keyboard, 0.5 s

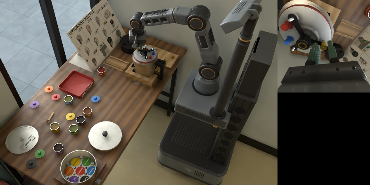R -2 1208 1315, 0 100 0, -100 0 -2, 24. Base. Camera 1420, 0 78 62, 100 0 0

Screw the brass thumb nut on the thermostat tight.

> d1 q3 x24
